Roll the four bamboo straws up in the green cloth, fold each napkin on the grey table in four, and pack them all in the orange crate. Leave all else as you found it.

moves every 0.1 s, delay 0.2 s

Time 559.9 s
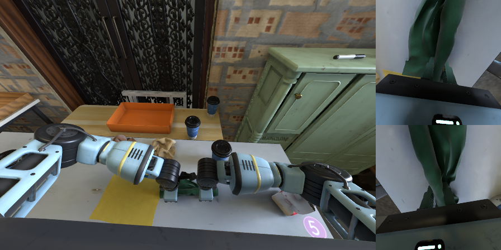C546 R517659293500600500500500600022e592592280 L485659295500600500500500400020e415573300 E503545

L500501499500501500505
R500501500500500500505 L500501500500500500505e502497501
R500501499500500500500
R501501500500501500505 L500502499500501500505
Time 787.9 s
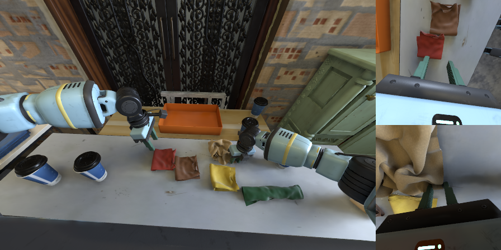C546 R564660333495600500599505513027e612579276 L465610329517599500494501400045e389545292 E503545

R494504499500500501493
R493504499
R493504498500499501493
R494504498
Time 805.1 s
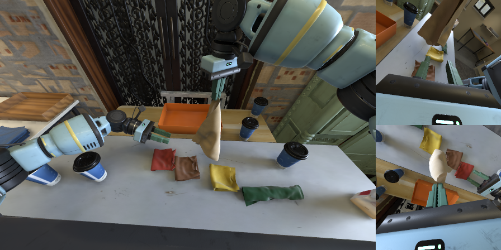C546 R524562338500600500415500448002e584527293 L482606333593533487499466406040e383575281 E503545

hold
hold
hold
L519500502502502503500
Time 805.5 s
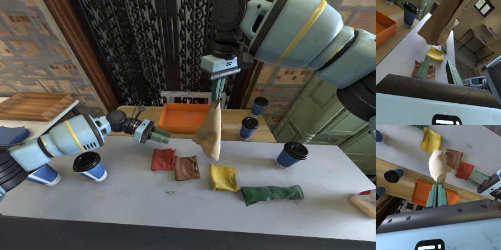C546 R524562338500600500415500448002e584527293 L482606333593533487499466406040e383575281 E503545

L537500503503505506494
L546500503504506507500e531492528
L543501502504506507500e531490525
L534504499e526496517
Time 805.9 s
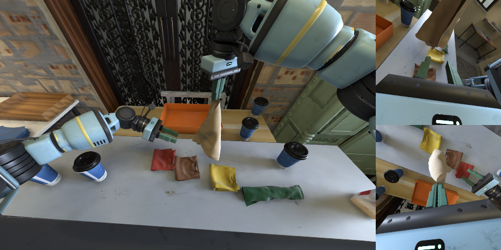C546 R524562338500600500415500448002e584527293 L492606334591539483496469405034e389575286 E503545

L526508496
L522512495
L521511496
L514506497
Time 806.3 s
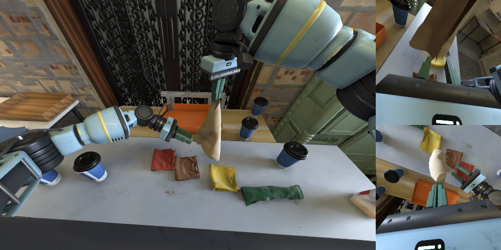C546 R524563338500600500415500448002e584527294 L505608334588544481493472404034e400574293 E503545

hold
hold
hold
hold
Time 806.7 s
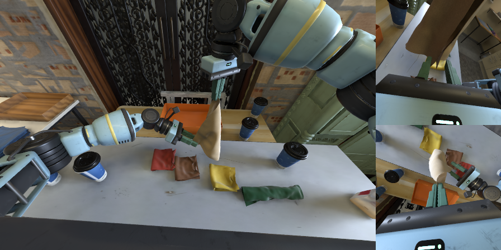C546 R524563338500600500415500448002e584527294 L511611333588544481493472404034e403576294 E503545

hold
L500500500500500500492
L500500501
hold
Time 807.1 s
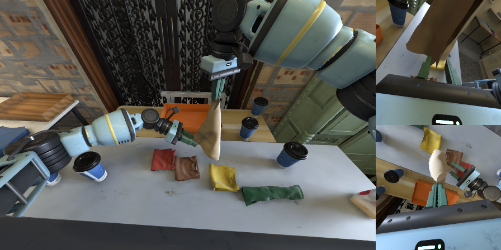C546 R524563338500600500415500448002e584527293 L511611333588544481493472404033e403576294 E503545

hold
L500500500500500500491
hold
L500501500500500500493
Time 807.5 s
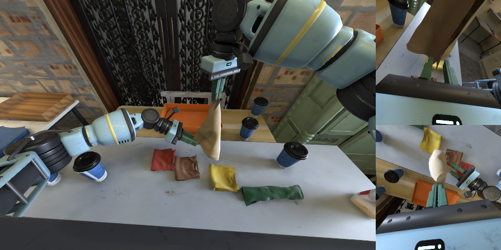C546 R524563338500600500415500448002e584527293 L511611333588544481493472404019e404576294 E503545

hold
hold
L500500501501500500491
hold
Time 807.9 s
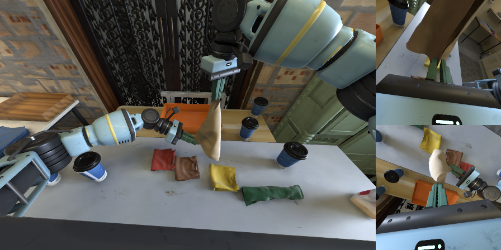C546 R524563338500600500415500448002e584527294 L511612333588544481493472404009e404576294 E503545

hold
L501500500
hold
hold
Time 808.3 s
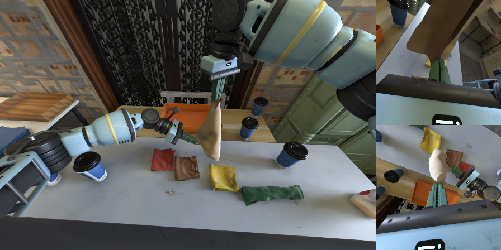C546 R524563338500600500415500448002e584527294 L511612333588544481493472404002e404576294 E503545

hold
hold
R500503499500508500500 L495496501501501504500
R501505498500516500500 L491493501502501508500
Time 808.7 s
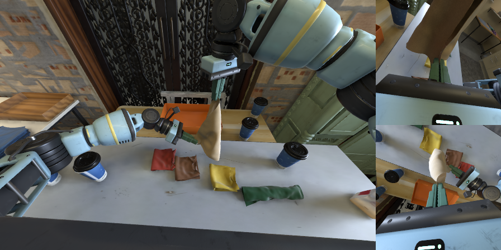C546 R524563338500600500415500448002e584527294 L511612333588544481493472404002e404576295 E503545

R502506498500519500500 L489490501503501510500
R502506498500520500500e504499499 L490491500503502510500
R502506498500520500500e504498499 L490491501503502510500
R501506498500519500500 L489492501502501510500e497476505
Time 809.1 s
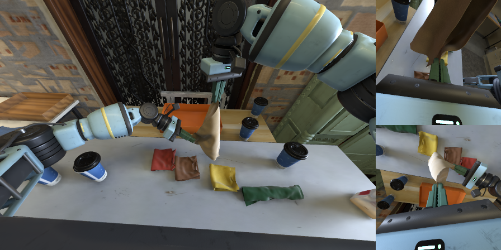C546 R525565338500600500405500468002e585528293 L507608333582554482495475403002e402570296 E503545

R501506498500519500500 L489491501503501509500e497476503
R501506498500519500500 L490490501503502509500
R502506498500519500500 L490491501503502510500
R502507499499519500500 L490492501503501510500
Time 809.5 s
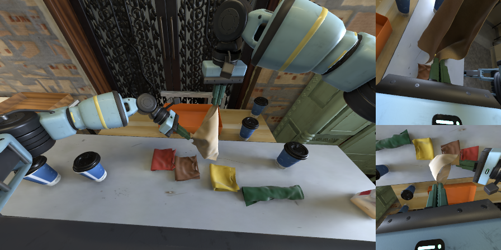C546 R525567336500600500400500497002e587528293 L503604334573566483496479402002e401560297 E503545

R502506499499519500500 L490491501503501510500
R501506498500519500500 L489491500503501510500
R501506498500519500500 L490491501503502509500
R501506498500519500500 L490491501502502509500
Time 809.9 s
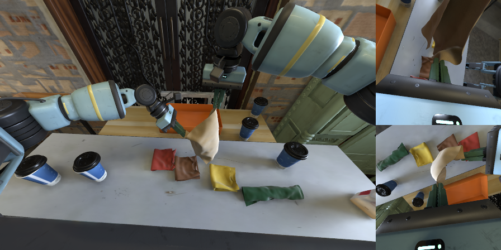C546 R526570336500600500403500526002e588529293 L498601334562577484497482402002e401552298 E503545

R501506498500519500500e504498498 L490491501502501510500
R502506498500519500500 L489491501503501510500
R502505498500519500500 L489491500503501509500
R501506498499519500500 L490491501503502509500
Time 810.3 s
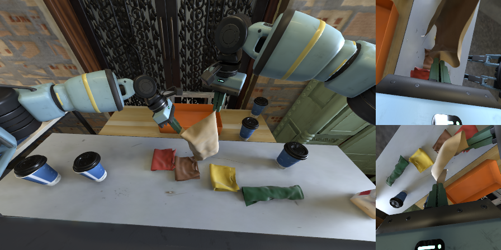C546 R526572335500600500413500549002e590529292 L495597334552584486498485401002e402545299 E503545

R501506498499519500500 L490491501503502510500e505481500
R502507498500519499500 L490491501503501510500
R502506498500519499500 L490491501503501510500
R501506498500519500500 L490491501503501509500
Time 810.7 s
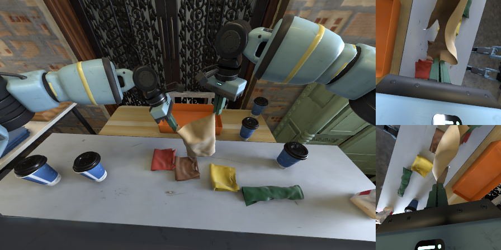C546 R527575334500600500433500574002e591530292 L489593334538592489497490401002e403538299 E503545

R501506498500519500500 L489491501503502509500
R501506498500519500500e502498499 L489491501503502510500
R502506498500519500500 L490491501503501510500
R502505498500520500500 L490491501503501510500
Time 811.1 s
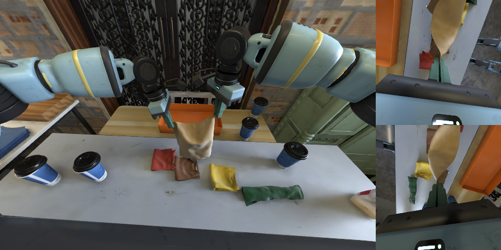C546 R527578333500600500457500590002e592531292 L485589335524597493496494400002e405532299 E503545

R501506498500520500500 L490491501503501510500
R501506498500519500500 L490491501503501509500
R502506498499519500500 L490491501503502509500
R502506498499517500500 L490491501503502509500e506487498
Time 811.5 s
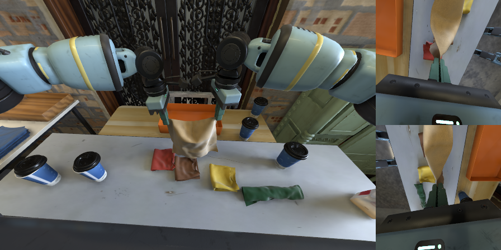C546 R528580332500600500482500598002e593530291 L481585335512599496495497400002e408527298 E503545

R501504499500511500500 L494495500502501506500e505488498
Le502495499
hold
hold
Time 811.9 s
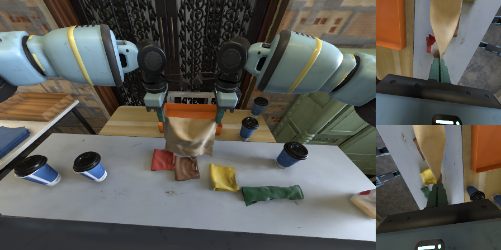C546 R529582332500600500506500600002e594531291 L477582335500600500493500400002e410521298 E503545

hold
L500500500
hold
hold
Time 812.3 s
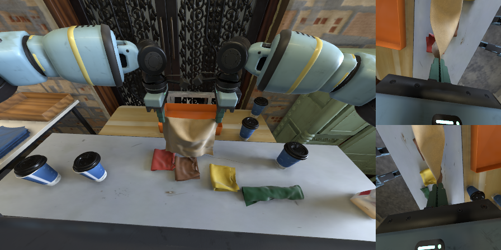C546 R529582332500600500506500600002e594531291 L477582335500600500493500400002e410521298 E503545

hold
hold
hold
hold
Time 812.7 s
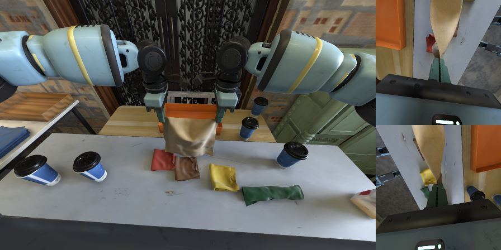C546 R529582332500600500506500600002e594531291 L477582335500600500493500400002e410521298 E503545

hold
hold
hold
hold
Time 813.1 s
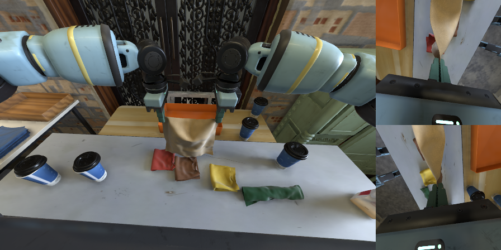C546 R529582332500600500506500600002e594531291 L477582335500600500493500400002e410521298 E503545

hold
hold
hold
hold
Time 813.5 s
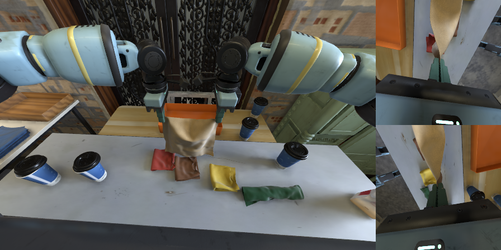C546 R529582332500600500506500600002e594531291 L477582335500600500493500400002e410521298 E503545

B498502500
B493507500
B487514500
B482520500
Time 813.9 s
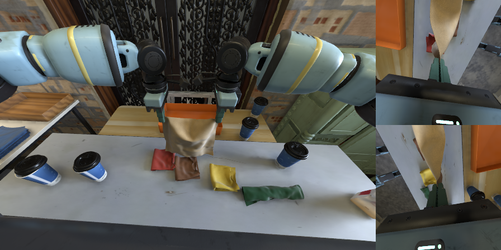C546 R529582331500600500506500600002e594531291 L477582335500600500493500400002e410521298 E503545

B477525500
B472529500
B469532500
B467534500
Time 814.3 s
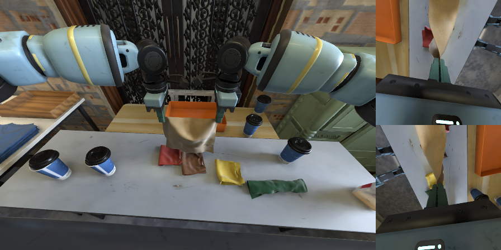C546 R529582332500600500506500600002e594531291 L477582335500600500493500400002e410521298 E503545

B466535500
B466535500
B468533500
B470531500
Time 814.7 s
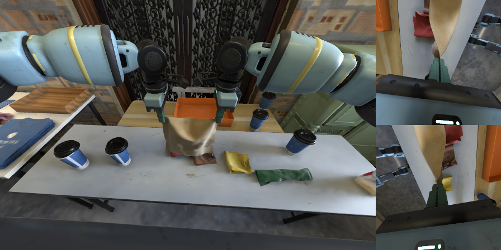C546 R529582332500600500506500600002e596531293 L477582335500600500493500400002e412521300 E503545

B474527500
B478523500
B483517500
B489511499
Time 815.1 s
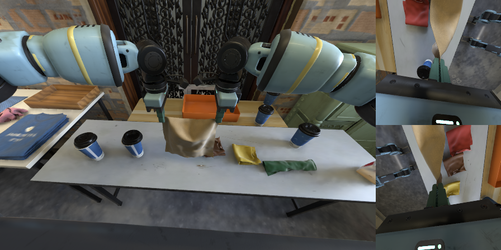C546 R529582332500600500506500600002e596531292 L477582335500600500493500400002e412522299 E503545

B495505500
hold
hold
hold
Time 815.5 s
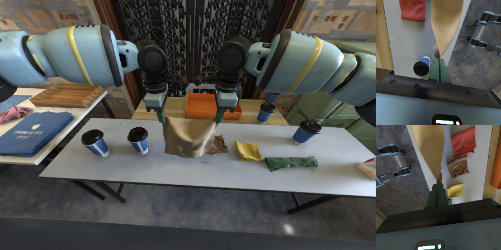C546 R529582332500600500506500600002e595531291 L477582335500600500493500400002e410521298 E503545

hold
hold
hold
hold
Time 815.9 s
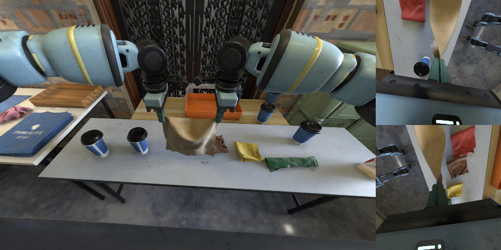C546 R529582332500600500506500600002e594531291 L477582335500600500493500400002e410521298 E503545

hold
R504508506 L501508506
R509516512 L502515513
R512520516 L503519516
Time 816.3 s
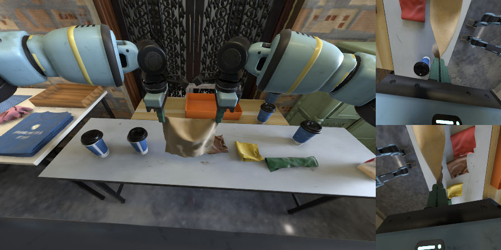C546 R529582332500600500506500600002e594531291 L477582336500600500493500400002e410521298 E503545

R512519516 L504518517
R511519515 L503518516
R509517513 L502517514
R506510509 L502511509
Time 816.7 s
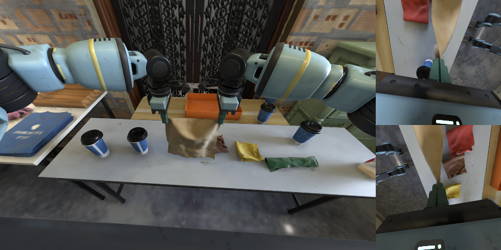C546 R533590337500600500506500600002e595536291 L479589341500600500494500400002e414526300 E503545

R502504503
hold
hold
hold
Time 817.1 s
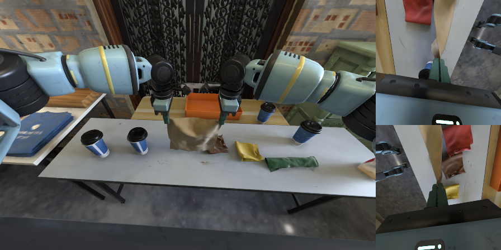C546 R536595341500600500506500600002e595539292 L479594345500600500493500400002e416530302 E503545

hold
hold
hold
hold
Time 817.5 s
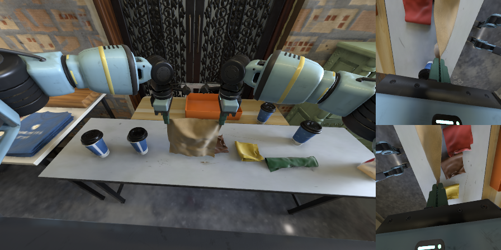C546 R536595341500600500506500600002e595539292 L479594345500600500494500400002e416529302 E503545

hold
hold
hold
hold
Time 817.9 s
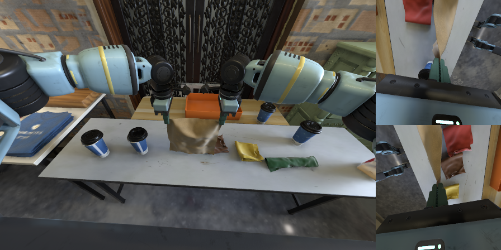C546 R536595341500600500506500600002e595539292 L479594345500600500494500400002e416530302 E503545

hold
hold
hold
hold
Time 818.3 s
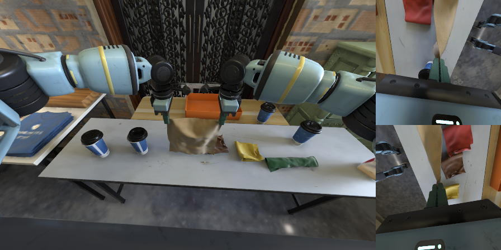C546 R536595341500600500506500600002e595539292 L479594345500600500494500400002e416529302 E503545

hold
hold
hold
hold
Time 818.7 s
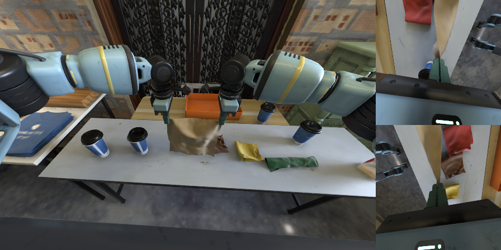C546 R536595341500600500506500600002e595539292 L479594345500600500494500400002e416529302 E503545

hold
hold
R501506502 L499506501
R502512502 L498512502
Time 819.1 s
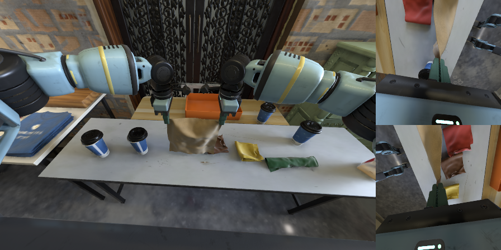C546 R536595341500600500506500600002e595539292 L479594345500600500494500400002e416530302 E503545

R502518498 L498518498e499505501
R501520493 L499520492e497504500
R499525482 L498525482e491507499
R498529473e513509495 L498529472e487509498
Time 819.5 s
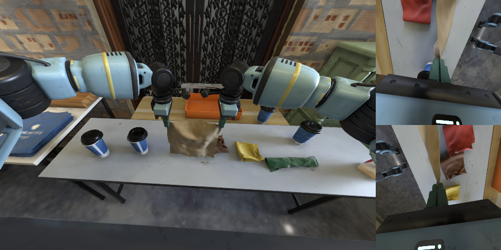C546 R536600341500600500506500600002e596541292 L479600345500600500494500400002e416531302 E503545

R498532466e514510494 L497531464e486509497
R497528464 L498527463e488507497
R498523468 L498523468499500499500e491507498
R499519475 L499518474
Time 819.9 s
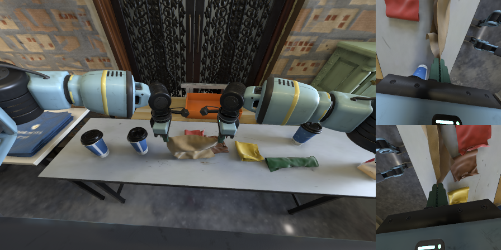C546 R535613329500600500506500600002e600545290 L478612333499600501494501400002e411535301 E503545

R499515479 L499515478
R498515478 L499515478
R499521470 L498520469
R498525463 L498523462e496508499
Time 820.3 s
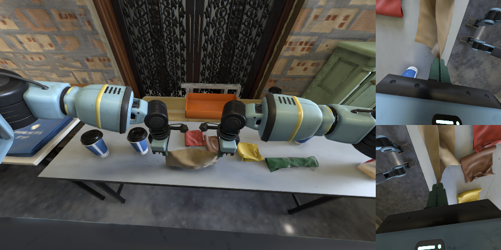C546 R534620317500600500506500600002e604549288 L477620321500600500494500400002e408537301 E503545

R498521467 L498520466e499507500
R499514476 L499514475e499505500
R499513480 L499512480e500507501
R499510483 L499510483e501505501
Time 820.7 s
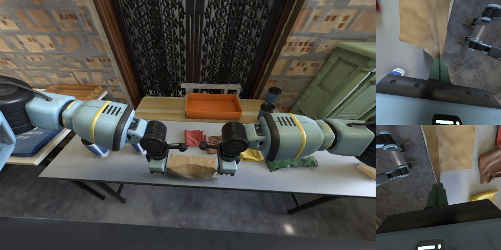C546 R534630304499600500506500600002e607554286 L476629308500600500494500400002e407541301 E503545

R499507488 L499507488
hold
hold
hold
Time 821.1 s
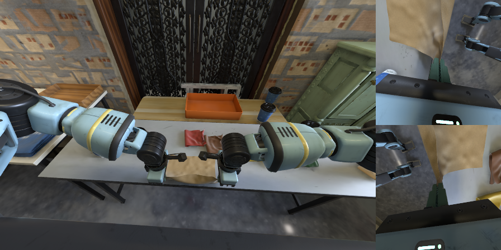C546 R533633297499600500506500600002e607557285 L476632301500600500494500400002e407543301 E503545

hold
hold
R502499513497502500500 L498500516496502500500
R504497527493504500500 L496501533493504500500
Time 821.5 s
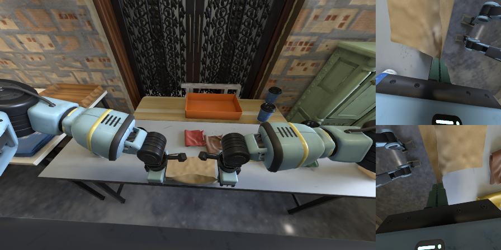C546 R533633297499600500506500600002e607557285 L476632301500600500494500400002e407543301 E503545

R504499537493503500500e491496506 L498503542493503500500
R503503541495501500500e487499507 L501505542496501501500
R503509541496500501500e484505508 L502509540497500501500
R503515539496500501500 L502514539497500500500
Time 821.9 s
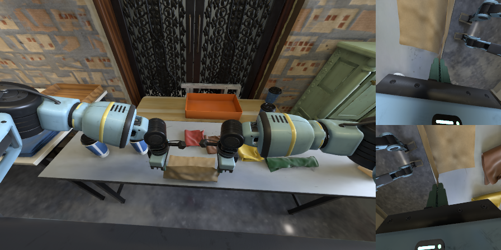C546 R535632309499600492509508599002e605556287 L475633315500600491490491401002e407544301 E503545

R503522535497500500500 L501523534497500500500
R502525532497500500500 L501526531497500500500
R502530525497500500500 L501529525497500500500
R501530519498500500500 L501528519498500500500
